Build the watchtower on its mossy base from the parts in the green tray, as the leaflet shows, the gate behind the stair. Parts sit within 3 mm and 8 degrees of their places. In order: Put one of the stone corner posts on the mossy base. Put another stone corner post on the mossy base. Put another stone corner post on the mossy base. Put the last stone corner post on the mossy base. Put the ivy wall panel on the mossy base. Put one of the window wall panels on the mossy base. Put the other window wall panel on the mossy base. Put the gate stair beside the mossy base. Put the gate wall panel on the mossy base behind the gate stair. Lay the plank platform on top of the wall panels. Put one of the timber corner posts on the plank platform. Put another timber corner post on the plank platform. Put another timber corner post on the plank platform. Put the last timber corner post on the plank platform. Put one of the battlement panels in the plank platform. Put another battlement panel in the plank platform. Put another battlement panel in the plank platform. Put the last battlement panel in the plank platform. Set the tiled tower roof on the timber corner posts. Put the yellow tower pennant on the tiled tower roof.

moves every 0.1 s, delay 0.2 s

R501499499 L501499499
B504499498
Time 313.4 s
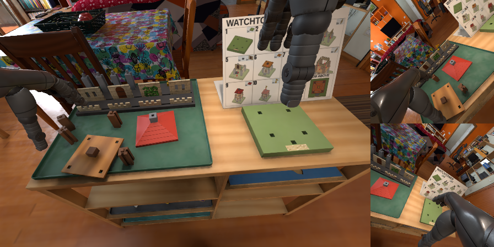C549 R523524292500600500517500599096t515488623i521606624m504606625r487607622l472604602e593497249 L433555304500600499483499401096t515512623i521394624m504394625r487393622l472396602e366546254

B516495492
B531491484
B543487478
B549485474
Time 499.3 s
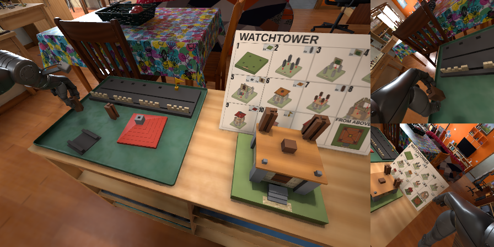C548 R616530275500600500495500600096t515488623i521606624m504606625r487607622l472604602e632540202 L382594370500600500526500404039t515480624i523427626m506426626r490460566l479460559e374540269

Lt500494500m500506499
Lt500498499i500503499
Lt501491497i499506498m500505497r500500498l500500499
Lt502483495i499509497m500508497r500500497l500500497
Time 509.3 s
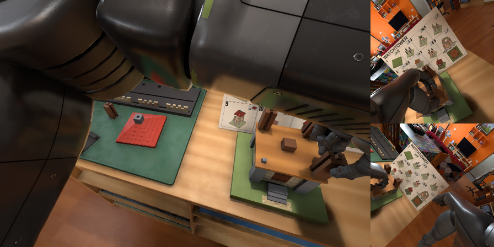C549 R615529275500600500495500600096t515488623i521606624m504606625r487607622l472604602e631539202 L559566283502600500471501404025t516475624i524435626m507434626r490461558l478458551e476509283

L463473517r500500503l501501505
L452484524500502500500l500500503e453494514
L449497525r500500502l500500503
L448505527500502501500r500500502l500500502
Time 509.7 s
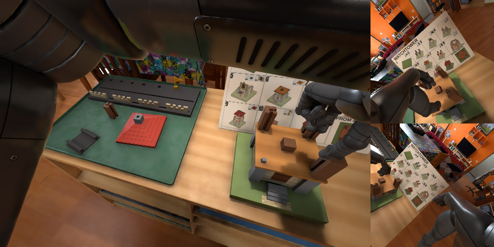C549 R615529275500600500495500600096t515488623i521606624m504606625r487607622l472604602e631539203 L549555289502600500470501404040t515480624i523426626m507426626r491461562l479460556e466505286

L448508526
L448508526500501501500r500500502l500500501e448511509
L448508526500501501500l500500501e446512505
L447507527500502500500e446516502
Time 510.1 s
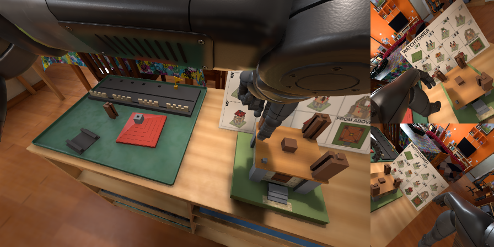C549 R615529275500600500495500600096t515488623i521606624m504606625r487607622l472604602e631539202 L528557300501600500468501405040t515481624i523426626m507426626r491461564l478460558e444507292

L448508526r500499501l501501501e446520500
L447508526500501500500e448519495
L448508526500501501500e449519491
L448508527500502501500e451521488
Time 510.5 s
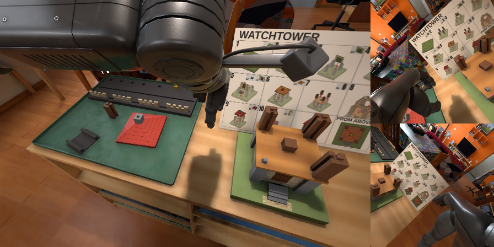C548 R615529275500600500495500600096t515488623i521606624m504606625r487607622l472604602e632539202 L505562313502600500466501406040t515481624i523426626m507426626r491460566l479461559e416516293

L448508526e455521485
L448507526500501500500
L448507526500501500500
L448508526500502500500
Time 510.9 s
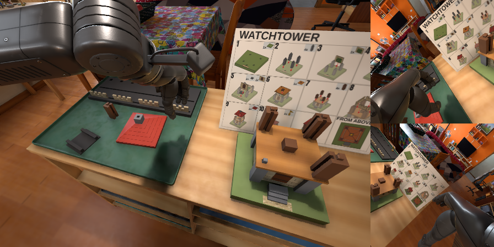C549 R616529275500600500495500600096t515488623i521606624m504606625r487607622l472604602e632539202 L487565322501600500464500407040t515481624i523426626m507426626r491460566l479461560e401522288

L448508526
L447508527500501501500e471515478
L448508527
L448508526501501500500
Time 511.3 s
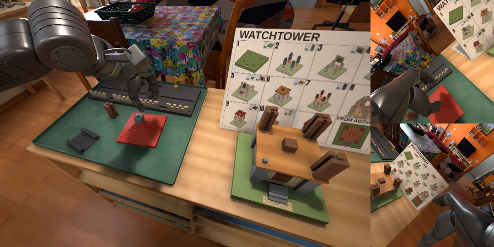C549 R616529275500600500495500600096t515488623i521606624m504606625r487607622l472604602e632539202 L466568333501600500462500407040t515481624i523426626m507426626r491460566l479461560e385531280

L449508526500502500500
L449508526
L449509526500502500500
L452513524e492508491
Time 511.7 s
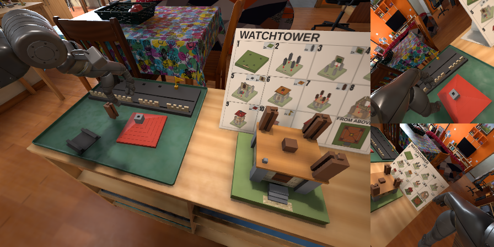C549 R616529275500600500495500600096t515488623i521606624m504606625r487607622l472604602e632539202 L445572345501600500460500408040t515481624i523426626m507426626r491460566l479461560e377537272

L456516522501501501500e495506494
L468518515
L481519508
L493513503
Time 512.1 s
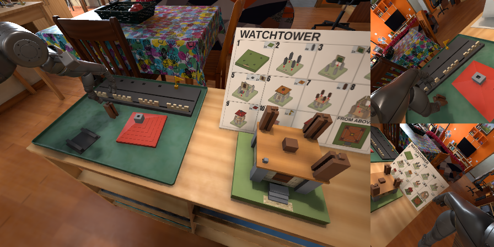C549 R616529275500600500495500600096t515488623i521606624m504606625r487607622l472604602e632539202 L425579355500600500458500409040t515481624i523426626m507426626r491460566l479461560e373542268

L498504501
hold
hold
hold
hold
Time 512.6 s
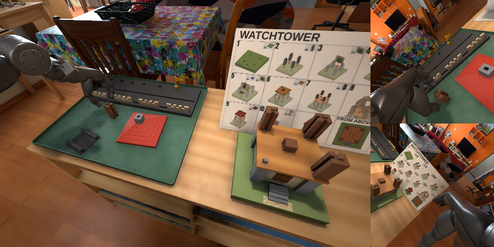C549 R616529275500600500495500600096t515488623i521606624m504606625r487607622l472604602e632539202 L423583356500600500459500409040t515481624i523426626m507426626r491460566l479461560e373543267

hold
hold
hold
L501498499
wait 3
L501510499
L501520499
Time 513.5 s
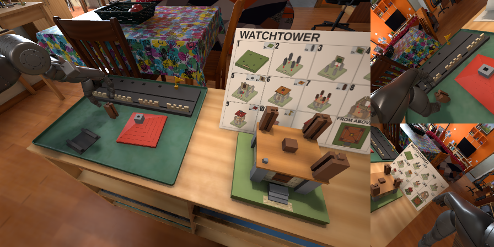C549 R616529275500600500495500600096t515488623i521606624m504606625r487607622l472604602e632539202 L423582356500600500459500409040t515481624i523426626m507426626r491460566l479461560e373543267

L501525499
L500521500500500499500
L500513499
hold
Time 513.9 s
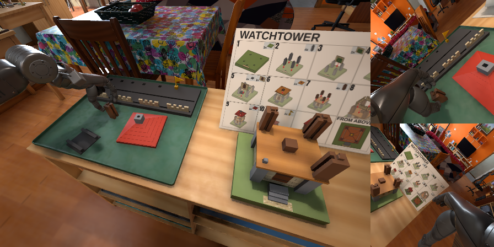C549 R616529275500600500495500600096t515488623i521606624m504606625r487607622l472604602e632539202 L424590356500600500458500409040t515481624i523426626m507426626r491460566l479461560e372546267

hold
hold
Lt500497500i500504500m500504500
Lt500491500i500510500m500509500
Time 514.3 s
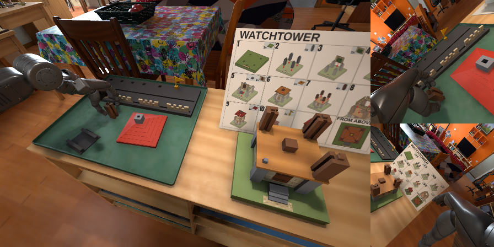C549 R616529275500600500495500600096t515488623i521606624m504606625r487607622l472604602e632539202 L424593356501600500458500409040t515481624i523426626m507426626r491460566l479461560e372546267

Lt499488500i500513500m500513500
Lt499489500i500507499m500506499
Lt500496500i500506499m500506499
Lt501496499m499503499
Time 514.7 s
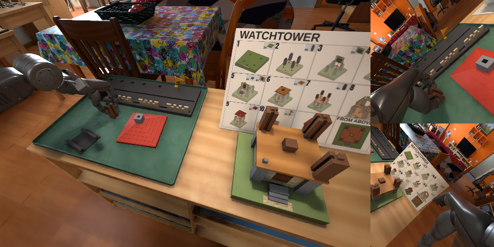C549 R616529275500600500495500600096t515488623i521606624m504606625r487607622l472604602e632539202 L424593356501600500458500409022t515472625i524436626m507436626r491460566l479461560e372546267

Lt502490496i499507498m499507497r499500498l500500498
Lt502482494i499509497m499508496r500500497l500500497
L499498500t502481494
L499493499t502481494i499510497m500508497r500500497l501500497
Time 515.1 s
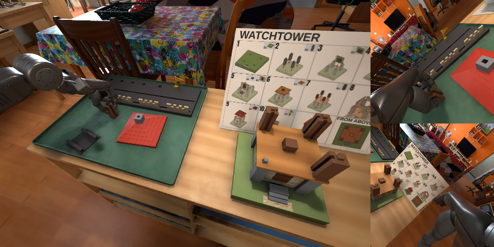C549 R616529275500600500495500600096t515488623i521606624m504606625r487607622l472604602e632539202 L424593356500600500458500409020t515472624i524437626m506437625r490460565l479461559e372546267

L500488499r500500497
L500485499l501499498
L500486500i498510497r500500497l500500498
L500490500
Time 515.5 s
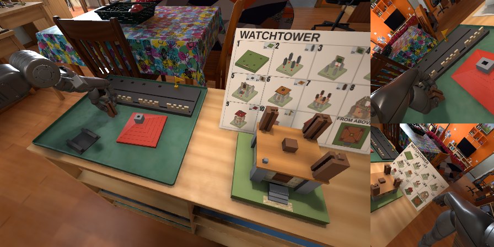C549 R616529275500600500495500600096t515488623i521606624m504606625r487607622l472604602e632539202 L424590356501600500458500409019t515471624i524438625m507437625r490460561l479461555e372546267

Lr500500497l500500498
hold
hold
Lr499499499l500499499
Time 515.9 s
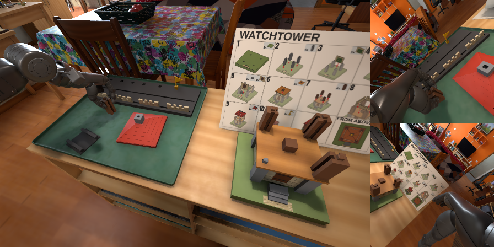C549 R616529275500600500495500600096t515488623i521606624m504606625r487607622l472604602e632539202 L424587356501600500458500409019t515471624i524438626m507437625r491460558l479460552e373545268

L500497498
L503486496
L509473494r500499499l500499499e503489503
L523468487500499500500
L536471479
L544480474500499500500r500498499
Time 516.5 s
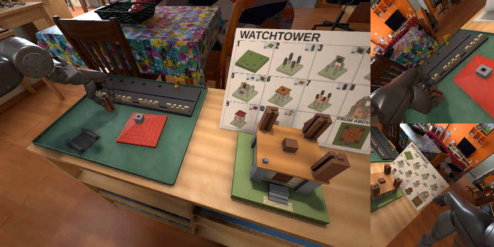C549 R616529275500600500495500600096t515488623i521606624m504606625r487607622l472604602e632539202 L426582355501600500459500409019t515471624i524438626m507437625r490459557l479459552e373543267

L547486472500498500500
L547491471e511488512
L548492471499499500500e515485515
L548492471499498500500
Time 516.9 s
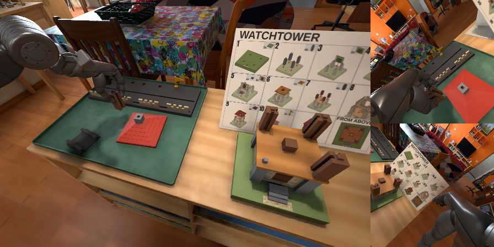C549 R616529275500600500495500600096t515488623i521606624m504606625r487607622l472604602e632539202 L445573344500600500461500408019t515471624i524438626m507437625r490457556l478459551e376538271

L549492471
L549493471500499499500
L549492472500499499500e528483522
L548492472500498499500e532480521
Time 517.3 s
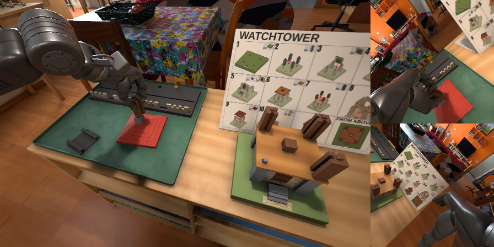C548 R616529275500600500495500600096t515488623i521606624m504606625r487607622l472604602e632539202 L462571334500600500463500407019t515471624i524438626m507437625r490457556l478459551e382534277

L547492471500498500500e536479521
L547493471e540479520
L547492472499499500500e544478518
L547492471499498499500
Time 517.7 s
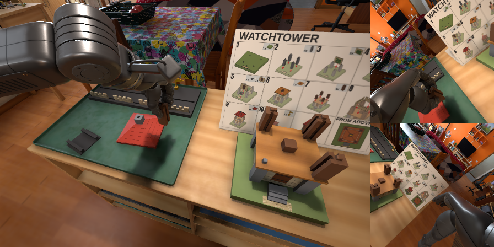C548 R616530275500600500495500600096t515488623i521606624m504606625r487607622l472604602e632539202 L482568323501600500465500406019t515471624i524438626m507437625r490457556l478459551e395526286

L548492470
L548492471500498499500
L547492472e554480505
L548493471500499500500e557482502
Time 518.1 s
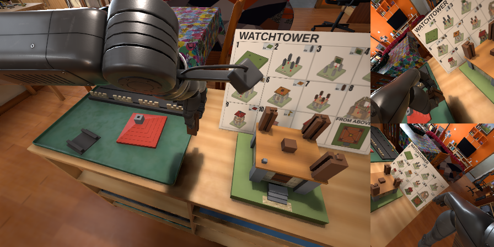C548 R616530275500600500495500600096t515488623i521606624m504606625r487607622l472604602e632539202 L502566311501600499467499406019t515471624i524438626m507437625r490457556l478459551e413518293

L547492472500499500500e556485499
L545493473500498499500e554488496
L541496475
L532501479500499499500
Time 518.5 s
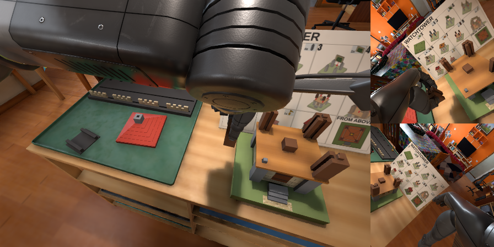C549 R615529275500600500495500600096t515488623i521606624m504606625r487607622l472604602e631539202 L524562298501600499469499405019t515471624i524438626m507437625r490457556l478459551e441509293

L522505486
L510504493
hold
hold
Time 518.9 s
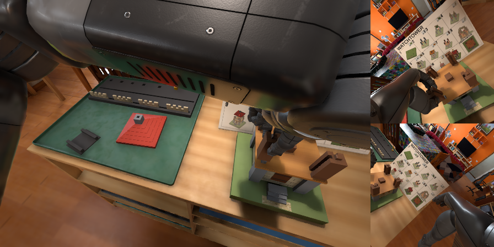C548 R615530275500600500495500600096t515488623i521606624m504606625r487607622l472604602e631539202 L536563291501600499471499404019t515471624i524438626m507437625r490457556l478459551e452508292

hold
hold
hold
hold
L498499500
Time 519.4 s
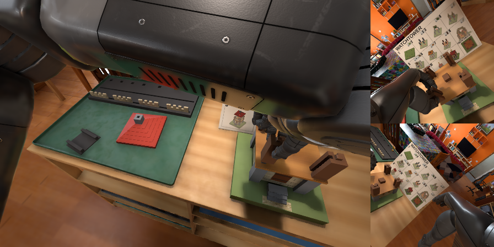C548 R615530275500600500495500600096t515488623i521606624m504606625r487607622l472604602e631539202 L537564291501600499471499404019t515471624i524438626m507437625r490457556l478459551e453508292

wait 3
Lm499508497r499502501l500499500
hold
hold
Lr500502501
Li498511496
hold
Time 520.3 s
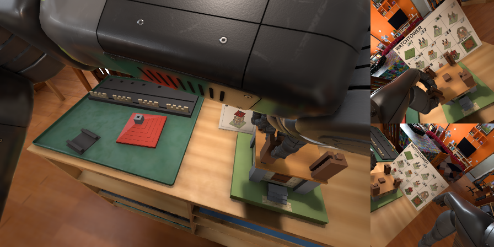C548 R615530275500600500495500600096t515488623i521606624m504606625r487607622l472604602e631539202 L536564291501600499471499404019t515471624i524438626m506437625r489459557l478458551e453509292

hold
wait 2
L499499499
L499500499501500501500
L499502499
